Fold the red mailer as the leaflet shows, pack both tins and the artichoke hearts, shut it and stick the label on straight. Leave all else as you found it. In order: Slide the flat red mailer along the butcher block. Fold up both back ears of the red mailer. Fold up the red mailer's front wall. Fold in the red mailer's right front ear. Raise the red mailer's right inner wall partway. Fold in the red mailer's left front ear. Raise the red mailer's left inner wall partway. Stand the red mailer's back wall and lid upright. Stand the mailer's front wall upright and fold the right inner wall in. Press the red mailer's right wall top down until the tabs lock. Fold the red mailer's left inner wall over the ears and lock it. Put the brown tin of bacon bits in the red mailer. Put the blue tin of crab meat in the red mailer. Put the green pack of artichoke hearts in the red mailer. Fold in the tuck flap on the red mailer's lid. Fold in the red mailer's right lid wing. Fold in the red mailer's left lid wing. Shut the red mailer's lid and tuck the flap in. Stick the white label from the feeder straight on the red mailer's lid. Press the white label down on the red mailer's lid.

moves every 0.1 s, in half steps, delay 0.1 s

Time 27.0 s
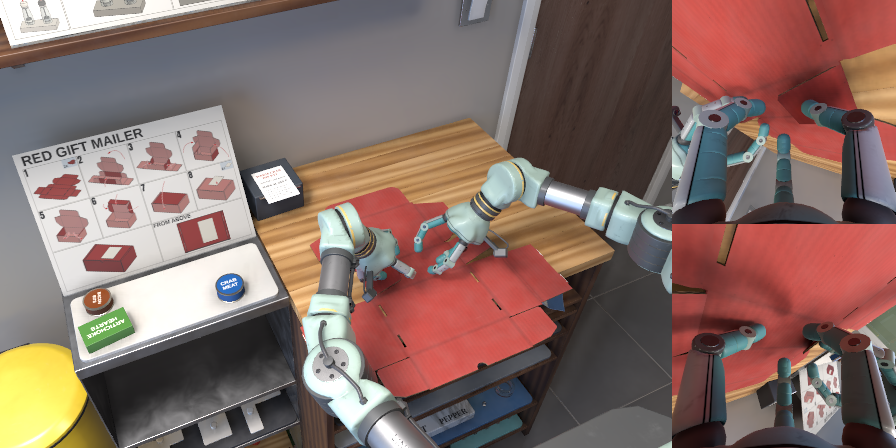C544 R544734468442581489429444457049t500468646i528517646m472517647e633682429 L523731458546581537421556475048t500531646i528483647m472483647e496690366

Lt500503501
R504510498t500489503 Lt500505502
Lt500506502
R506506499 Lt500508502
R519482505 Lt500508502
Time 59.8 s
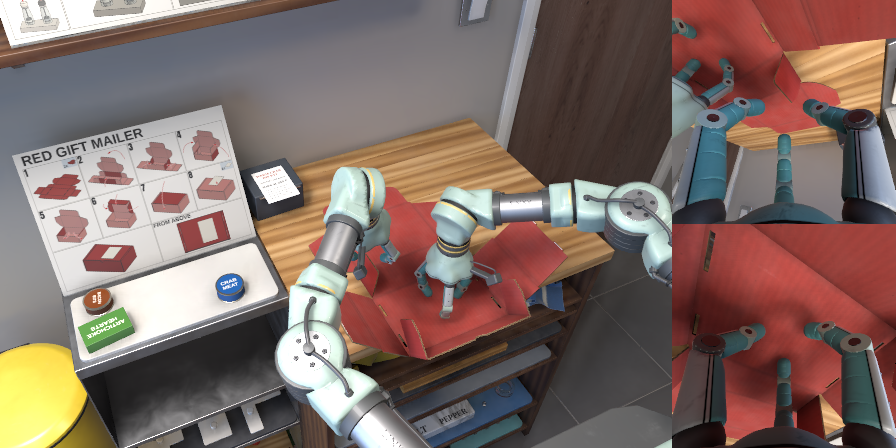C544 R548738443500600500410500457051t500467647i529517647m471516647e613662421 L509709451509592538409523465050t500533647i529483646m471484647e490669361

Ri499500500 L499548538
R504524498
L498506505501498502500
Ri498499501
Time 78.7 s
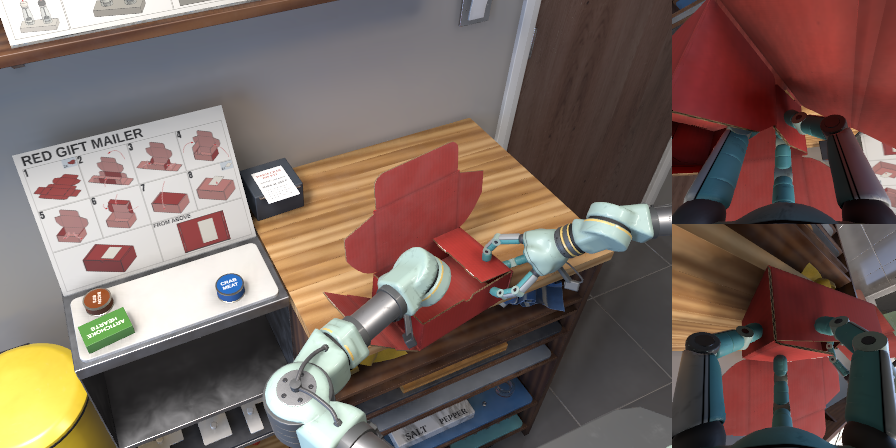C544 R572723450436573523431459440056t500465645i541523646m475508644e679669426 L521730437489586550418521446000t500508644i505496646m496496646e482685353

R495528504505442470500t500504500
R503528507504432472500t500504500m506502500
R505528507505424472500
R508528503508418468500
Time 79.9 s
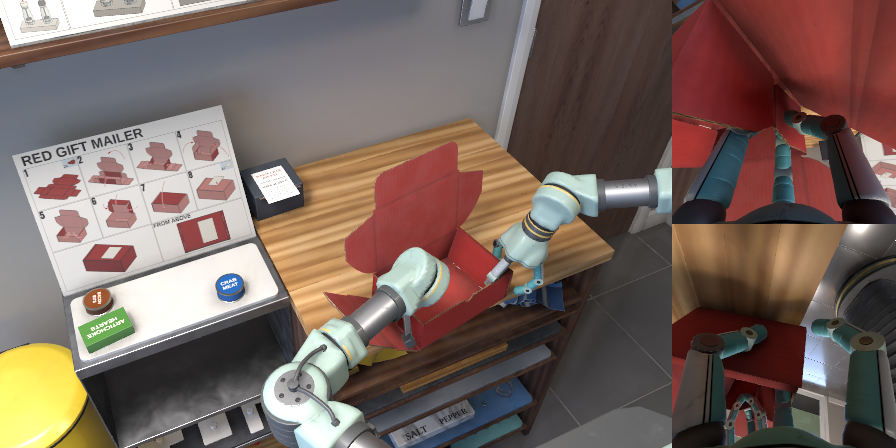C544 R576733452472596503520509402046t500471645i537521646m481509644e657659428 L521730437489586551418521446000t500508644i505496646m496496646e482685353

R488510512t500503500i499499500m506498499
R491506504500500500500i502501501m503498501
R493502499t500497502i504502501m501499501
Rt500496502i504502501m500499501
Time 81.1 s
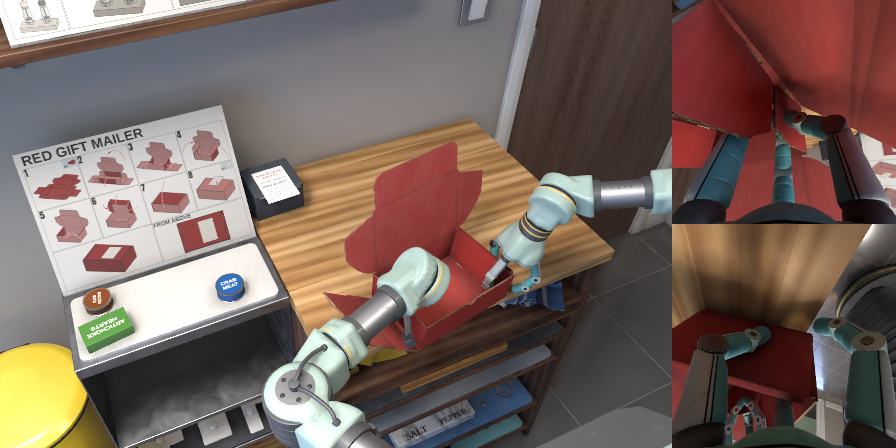C544 R576735454472596504521510403045t500474645i539522646m482510646e656660429 L521730437489586550418521446000t500508644i505496646m496496646e482685353

R497502503499496503500t500516493i477487492m523487485
R497502499498500505500t500519492i481489492m521487486
R498500496498502505500t500519492i490494496m522485485
R498500496498504505500t500519492m523484484
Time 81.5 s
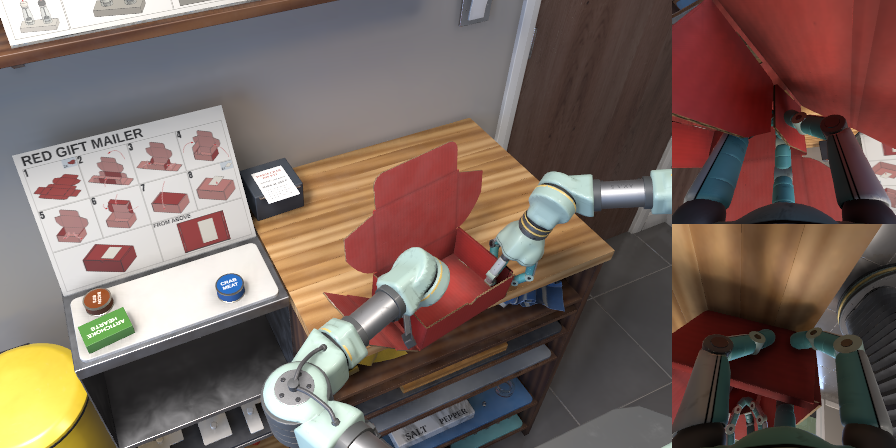C544 R575735455470595504521511403016t500480644i513507638m490509643e656660429 L520730437489586550418521446000t500508644i505496646m496496646e482685353

R500502496497504503500t500519491i496498499m524483483
R500502496497502503500t500520490i495498498m525482481
R500502496497502503500
R501502497497504503500t500521489i493498497m526481479
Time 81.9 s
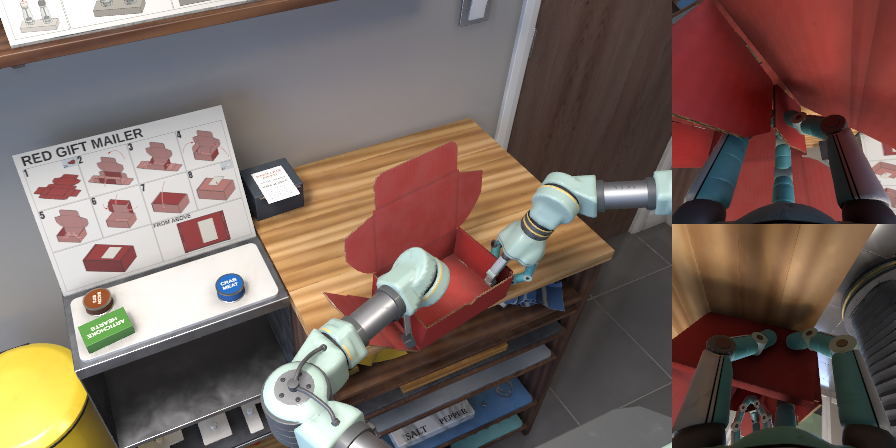C544 R575735455468595504517510402014t500482644i512505638m491509644e658661429 L520730437489586550418521446000t500508644i505496646m496496646e482685353

R501504497496504506500i493498497m527481478
R501504497496506506500t500521488i492498496m528480477
R503504497493510505500t500521488i492498496m528479476
R503504497493514503500i491498495m529479474
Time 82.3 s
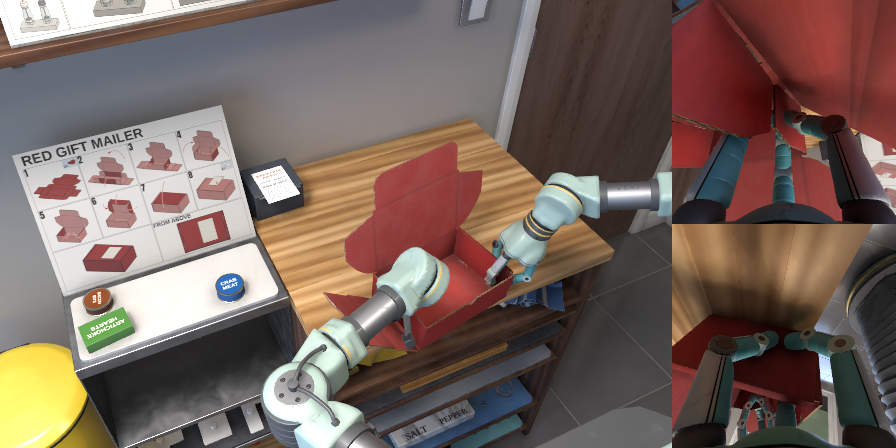C544 R575735456465594504512509401011t500484644i511503638m491510644e659662429 L520730437489586551418521446000t500508644i505496646m496496646e482685353

R504504498491518504500t500521487m529478473
R504504500491520504500i490498495m530478473
R504504500490522507500
R504504500490522507500
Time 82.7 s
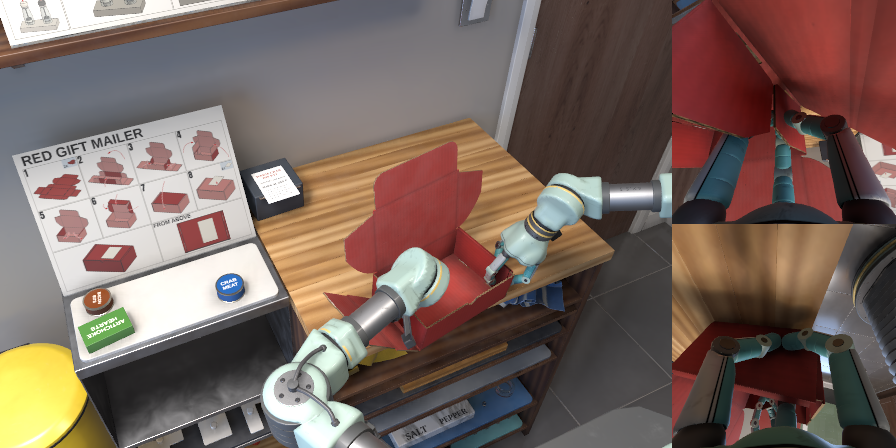C544 R575735456464593504501505400007t500488642i510500637m492511644e661663429 L520730437489586551418521446000t500508644i505496646m496496646e482685353

R506504499492524506500t500516490i492502497m529476472
R506504499494524502500
R506502499496524502500
R506502499496524502500i491504497m527475472
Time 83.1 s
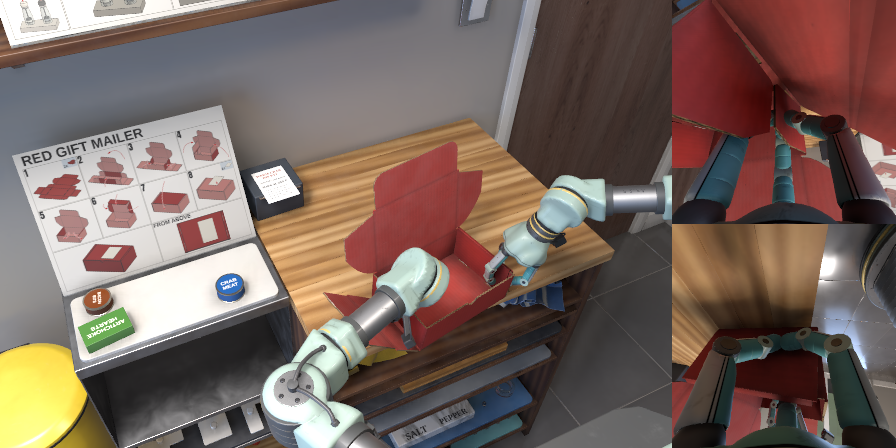C544 R575735456461592506486500401006t500490641i509499636m494511644e662664429 L520730437489586551418521446000t500508644i505496646m496496646e482685353

R506502499495524504500e506494498 L501520497
R507502501495524504500t500513492i490505497 L502514499497500499500
R507502501497524503500i490506497m526474473 L503506501498500501500
R507502501497524503500 L502502504500500500500
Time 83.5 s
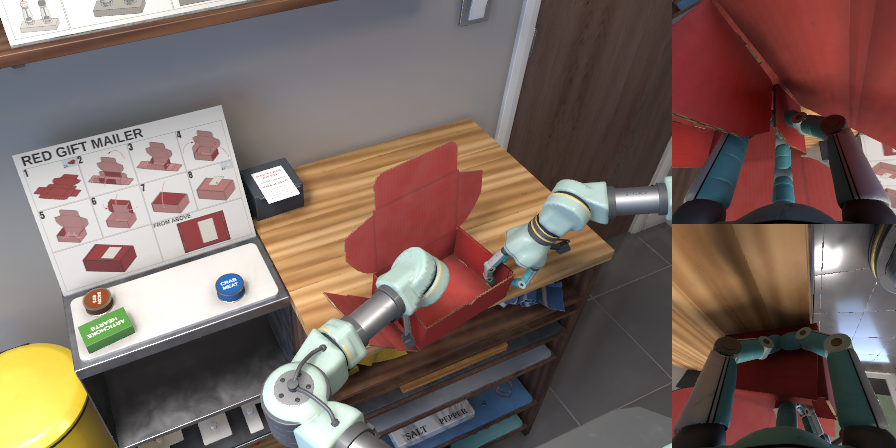C544 R575735456460591509472497404005t500491640i509498636m495512643e663663428 L520730437489586550418521446000t500508644i506496646m496496646e482685353

R506502504499520503500i489507497m525473473 L499500509
R505502507499514503500m524473473 L495500515500504500500
R498502512500510500500i488508497 L488502527500508500500
R494502516500512500500i488509497m523473473 L482502540500512500500
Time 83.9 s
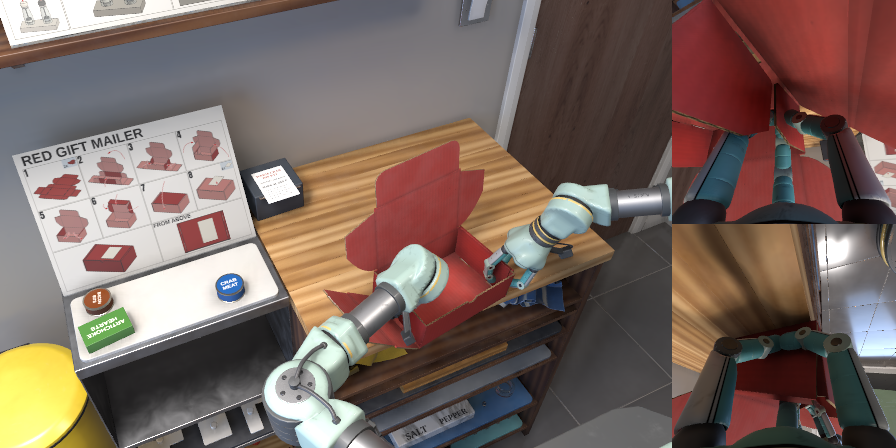C544 R576735457460591513462496408005t500491640i510498636m497511643e664662428 L520730439489586550418521447000t500508644i506496646m497496646e483685354

R486502519500516500500m523472473 L476502551500514500500
R485502521500518500500i488510497 L474502557500516500500
R483502522500518500500i487510497 L472502557502518499500
R485502521499516498500i487511497m523471473 L475502554502516499500
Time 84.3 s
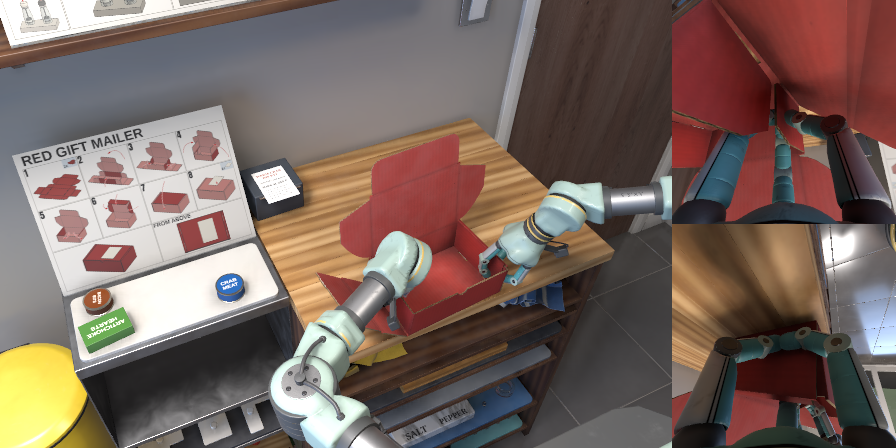C544 R573735460461591516454496411005t500491641i510498636m497511643e661662429 L516730447494586551413521455000t500508644i506496646m497496646e485685356

R489502515499512498500 L481502543501514502500
R491502510500508500500t501512493i487512497m523471472 L487502530501510502500
R498508505500506500500t501512493 L494502516
R501516502t501512493i486513497m523470472
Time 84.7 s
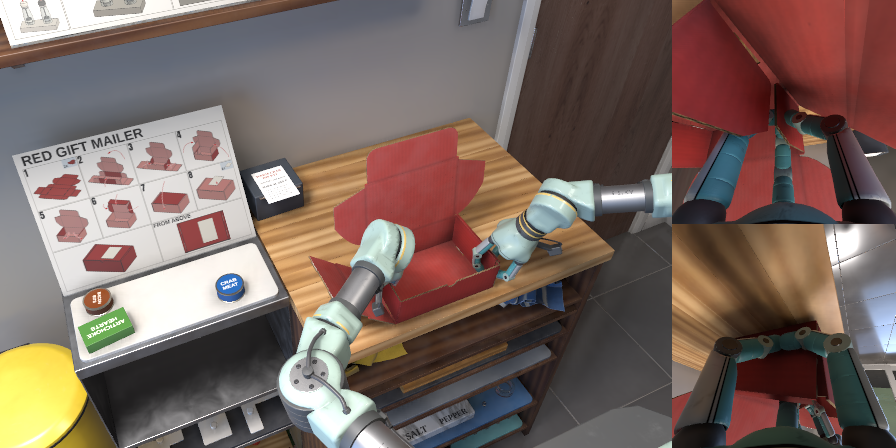C544 R571735463462591519448496415004t500491641i509498636m496511643e658662429 L513730454498586552410521462000t500508644i506496646m497496646e487686359

R502522499t501512493
R502526499t501511493m522470472
R502528499t501511493i486514498
R502530499t500513491i493503499m524477475
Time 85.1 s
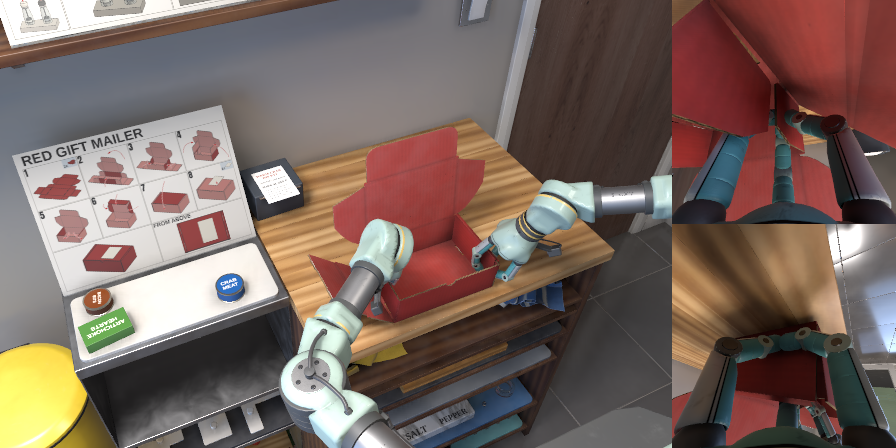C544 R571735463462590520447496415004t500491641i509498635m496511643e657663429 L513730455498585552410521462000t500509644i506496646m497496646e488686359

hold
hold
hold
hold
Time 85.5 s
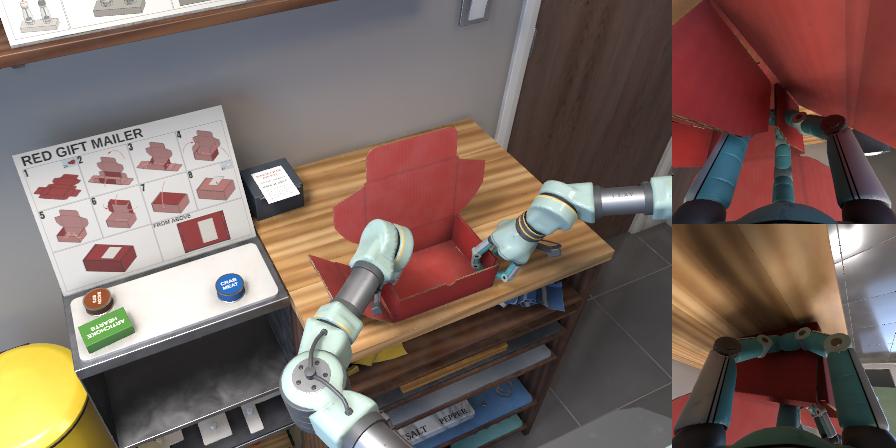C544 R571735464462590520446496416005t500491640i509498635m497512642e657663429 L513730455498585552410521462000t500509644i506496646m497496646e488686359

R502528495
R502528490 L500502496 B502499500
R502528484 L500502489e493494494 B505498500
R503528477 L500502480 B509497500
R504528472 L501502476 B511496500
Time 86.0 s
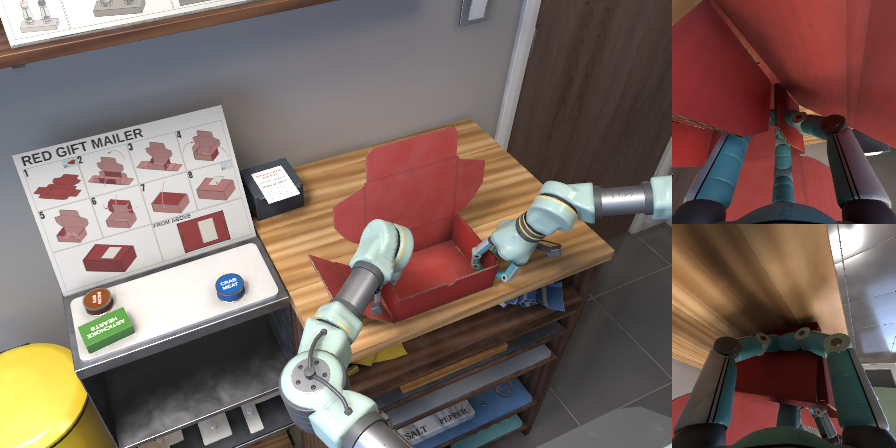C544 R571735464462590520446496416005t500491640i509498635m497512642e657663430 L513730455498585552410521462000t500509644i506496646m497496646e488686360

R502528469 L501502471 B513495500
R503528466 L500502470 B514494500
R502528464 L499502468 B514494500
R502528464 L499502468 B514494500
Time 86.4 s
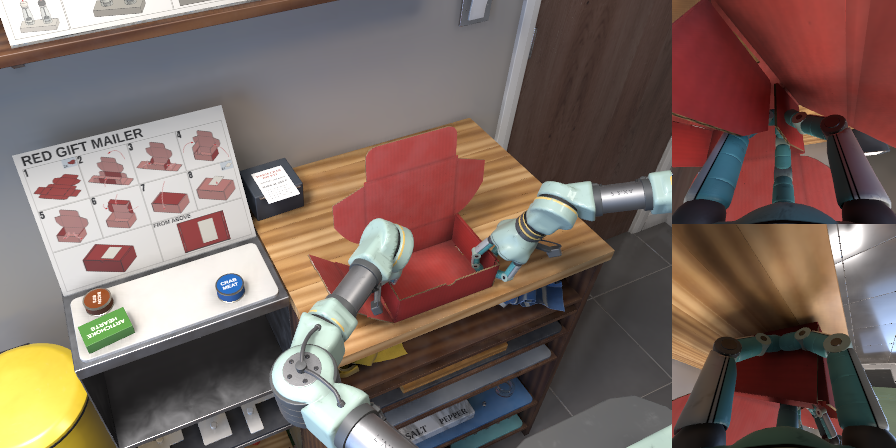C544 R571736464462590520446496416005t500491640i509498635m497513642e658662435 L513730455498585552410521462000t500509644i506496646m497496646e484685362

R503528466 L499502468 B514495499
R502526469 L501502471 B513495499
R502526473 L499502477 B510496500
R502526480 L499502483 B507497500
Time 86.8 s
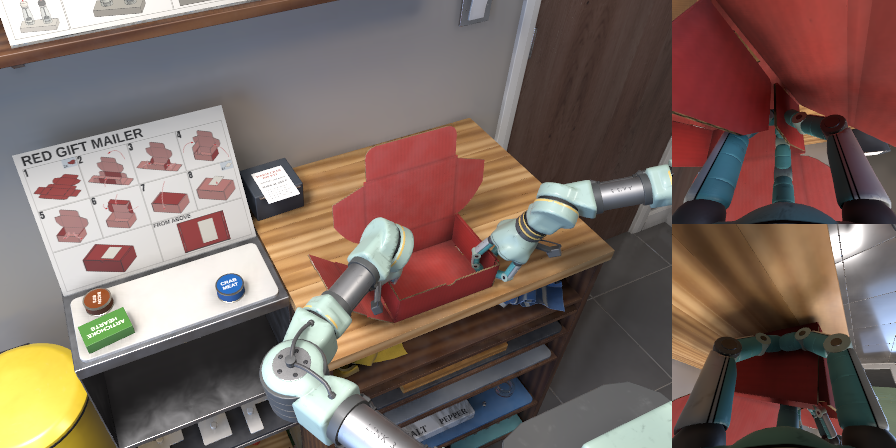C544 R571736464462590520446496416005t500491639i509498635m497513642e659661440 L513730455498585552410521462000t500509644i506496646m497496646e480685364

R503526486 L500502489 B505498500
L499502494
hold
hold
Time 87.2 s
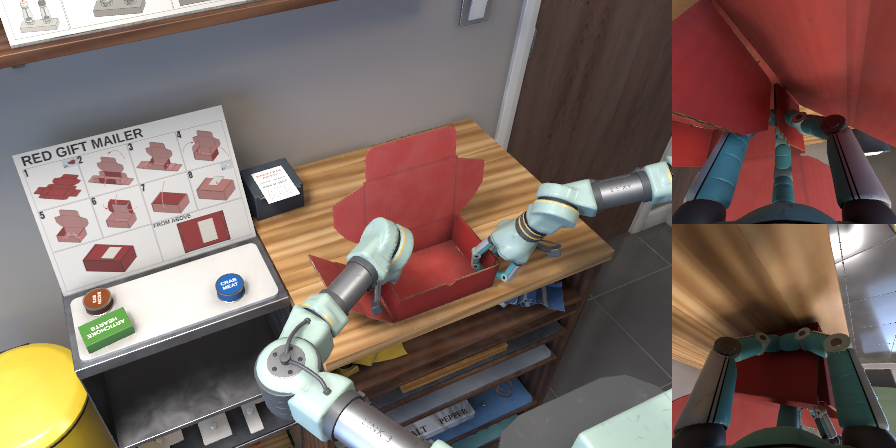C544 R571736464462590520446496416005t500491639i509498635m498513642e660661443 L513730455498585552410521462000t500509644i506496646m497496646e479685364

R500498500500500500500 L500498500
hold
R500500500
hold
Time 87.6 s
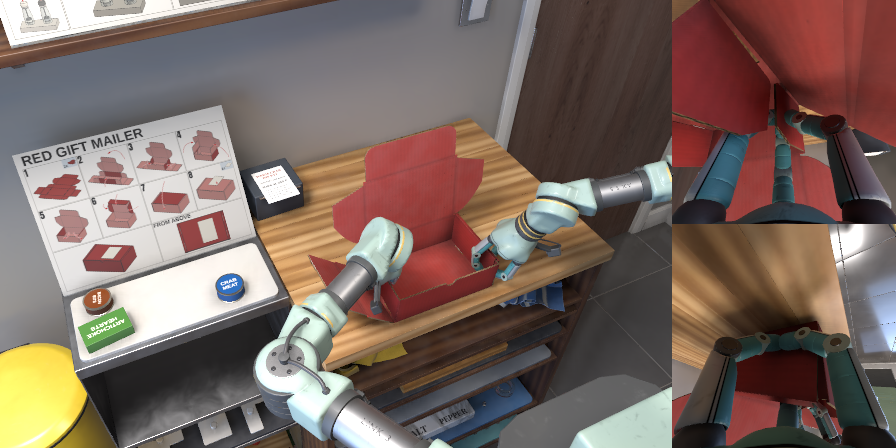C544 R571735464462590520446496416005t500490640i509497636m498513642e660660443 L513730455498585552410521462000t500509644i506496646m497496646e479685364

hold
L501496497
Ri492504497m523476476 Li468519468m532521465
Li469519468
Li470519468m531521465
Rt500512491 Lt500475483i472518470m529521467
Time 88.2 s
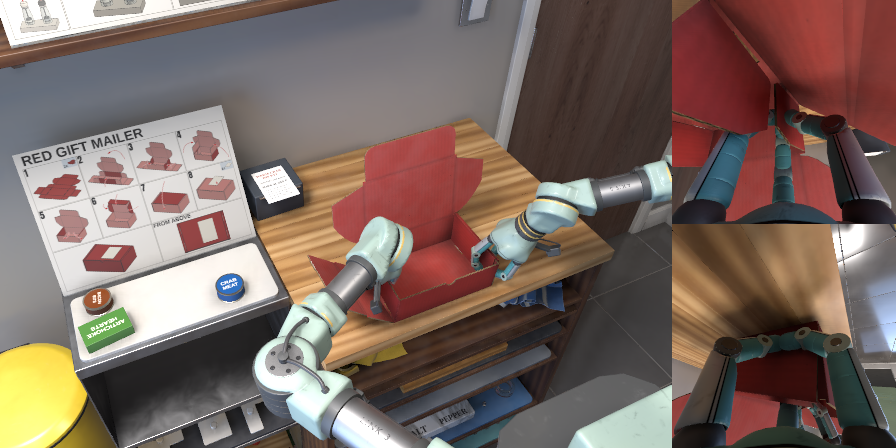C544 R571735464462590521446496416005t500491640i509497635m498513642e660660443 L513730455498586552410521462000t500509645i506497646m497496646e478685364

Lt500487493i487510488m513511487
Lt500501500i505500501m495500501
Lt500502500i506500501m493499501
Lt500503500i508500501m492499501
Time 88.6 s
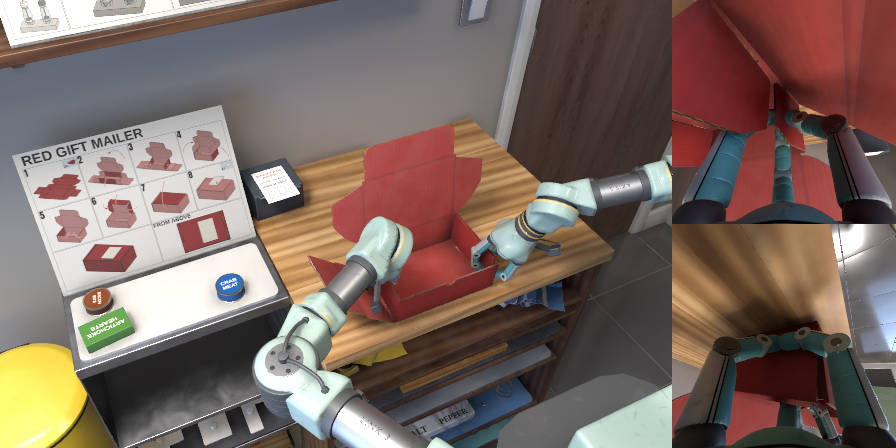C544 R571735464462590520446496416005t500491640i509497635m498512642e660660443 L513730455498585552410521462002t500510645i508495645m495495646e478685364

Lt500503500i506499500m494499500
Lt500509500i509495500m488494500
Lt500518501i512492500m484492500
Rt500514492m523476477 Lt500513501i510493501m488494500
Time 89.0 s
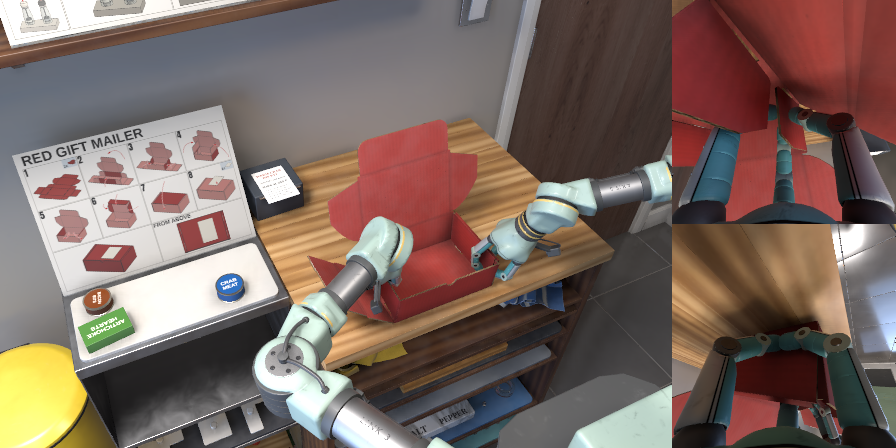C544 R571735464462590520446496416005t500491640i509497635m498512642e660660443 L513730455498585552410521462019t500517645i517493646m485491646e478685364

Lt500505501i506496501
Li501498500m499499500
L502472495i500499500
L505434491i499500500
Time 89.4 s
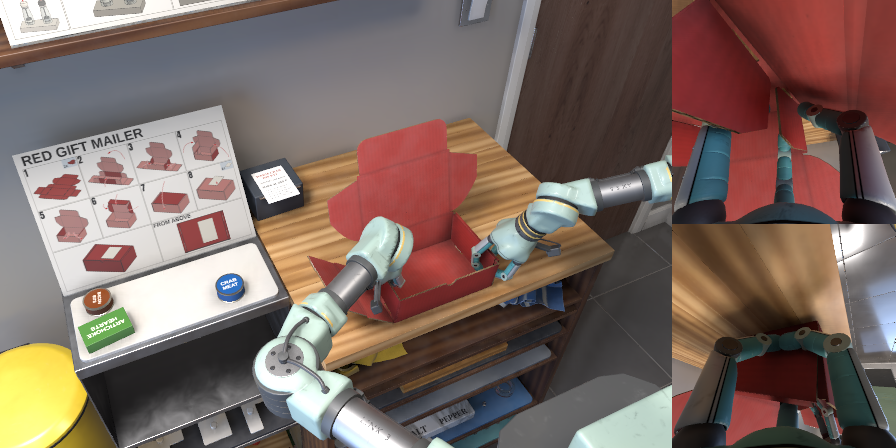C544 R571735464462590521446496416005t500491641i509497635m498513643e660660442 L513730455498585552410521462038t500526646i524487646m476487646e479685364

L513396490501502497500
L523382492502504490500
L544398507504512474500i499500500m501500500
L566426528506520458500
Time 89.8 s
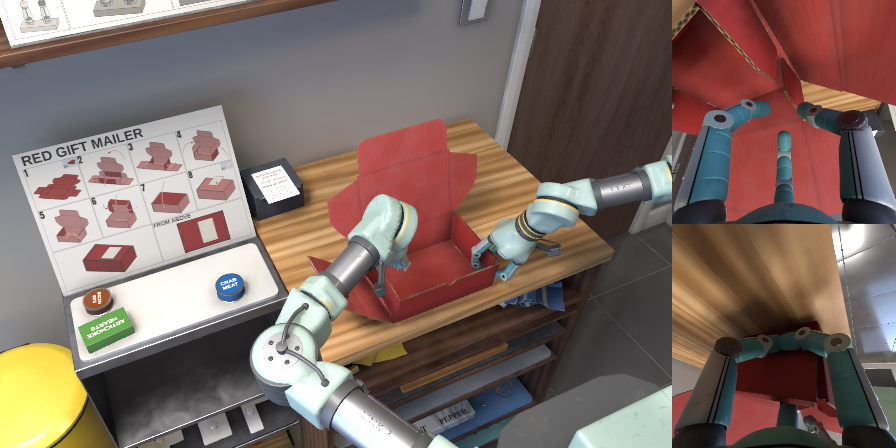C544 R571735464462590521446496416005t500491640i509497635m498513643e660660442 L516713454501585553410524464037t500526646i523487646m476487646e478677364

L586458544507526445500
L594478552509528440500
L594486553510530437500
L594488553513530438500
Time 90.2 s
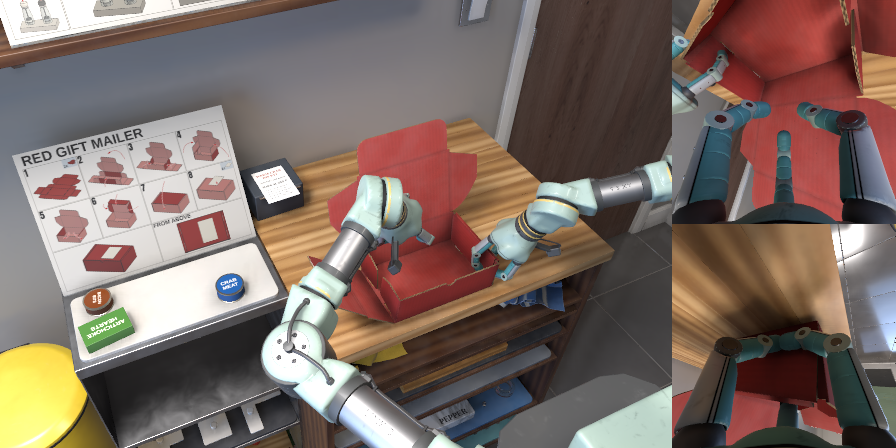C544 R571735464462590520446496416005t500491640i509497635m498513643e660660443 L531706462535577553418553478036t500526646i523487646m477487646e482681369

L594492553512528441500
L595498555510524448500
L591506555507518460500
Rt500514491i491505498 L585516553506512473500
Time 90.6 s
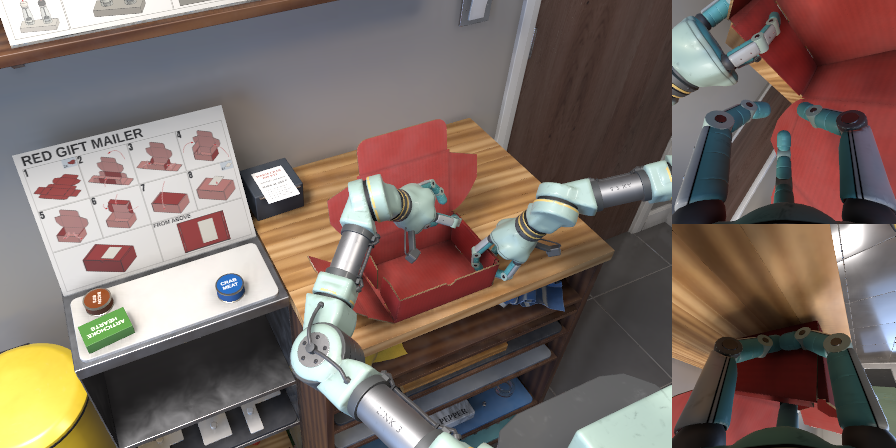C544 R571735464462590521446496416005t500491640i509497635m498513643e660660442 L548704472567556549438579494036t500526646i523487646m477487646e492693377

L578524551503506486500
L573528549
L555524537
hold
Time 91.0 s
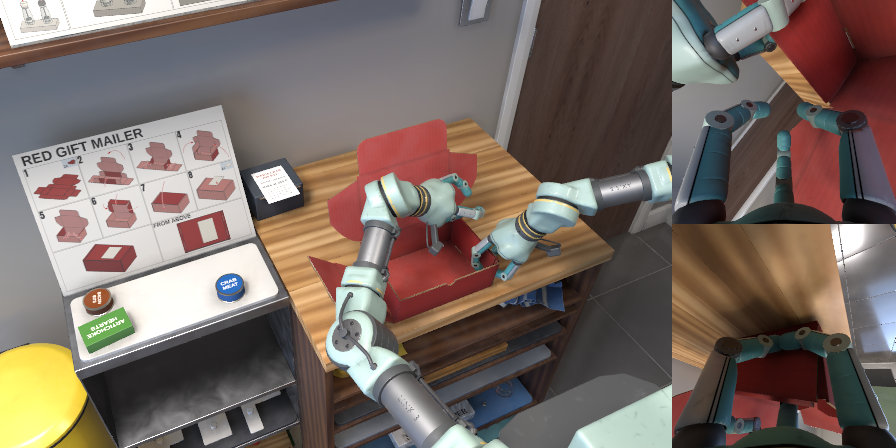C544 R571735464461590520446496416005t500492640i509498636m498513643e660660442 L562708481574549546446584498036t500526646i523487646m477487646e505697385

hold
L499498498
hold
hold
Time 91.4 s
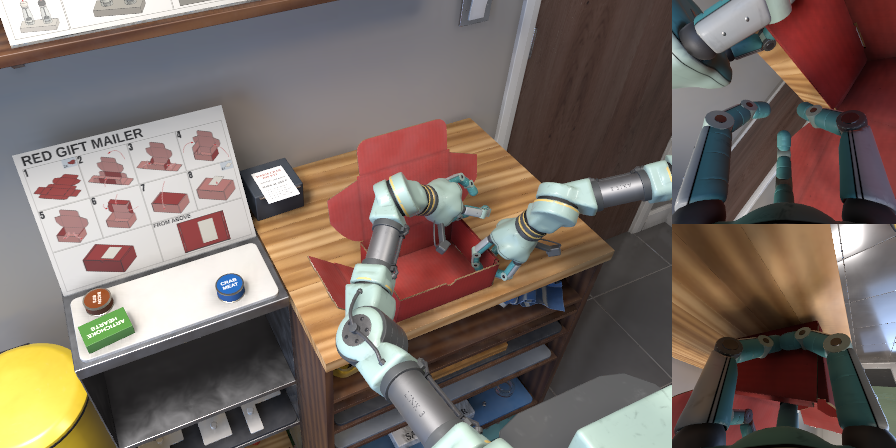C544 R571735464461590520446496416005t500492640i509498636m498513643e660660442 L565710483574549547445584498036t500526646i523487646m477487646e509697388

L500496496
hold
L498498496
R501508497i490505497m523477476 L496506495502498499500
R501512497 L495514493
R503518497 L495522493
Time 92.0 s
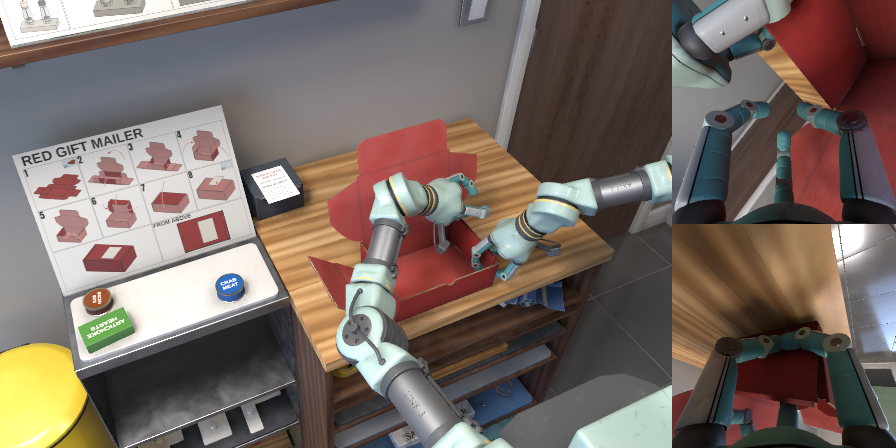C544 R571735464461590520446496416005t500492640i509498636m498513643e660660442 L565710483573549547445584498036t500526646i523487646m477487646e509698388

R503522497 L497526497
R503524497 L497530499
Rt500512492i493503498m523475476 L499532498
R502524495 L499532498t500502501
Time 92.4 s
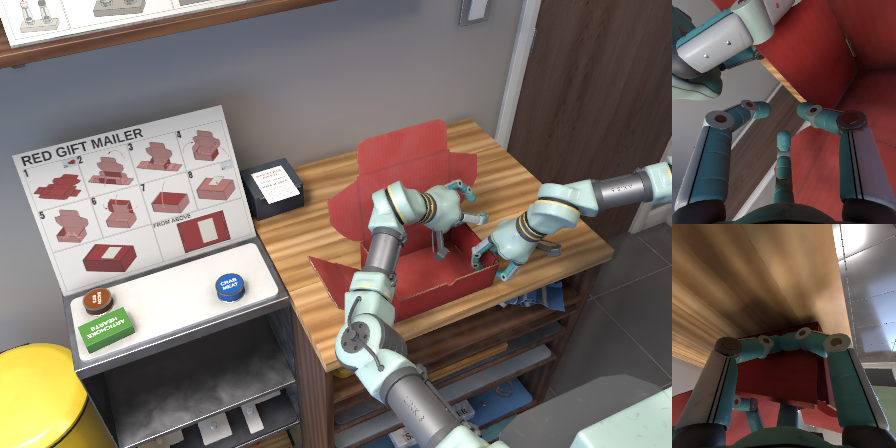C544 R571735464461590521446496416004t500492640i509498635m498513642e660661443 L564714482573548548446584498035t500524646i523487646m477487646e508701387

L501536497t500506502
L504538498t500510504
L506538498497500499500t500515506
L506538498t500520508
